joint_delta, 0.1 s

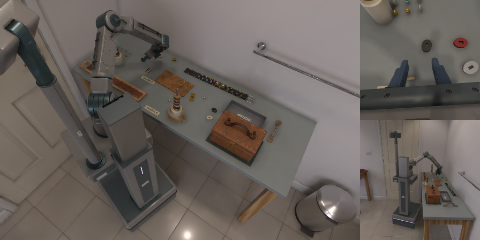R joints 38 57 -44 95 84 72 45, 400 -472 76, 58 15 -80, 24 -97 -1, 44. Torso joints 528. Base. Camera -650 170 1118, 42 -38 -82, -64 -77 3

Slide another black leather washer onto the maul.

R490521517468523471529500 B500500500
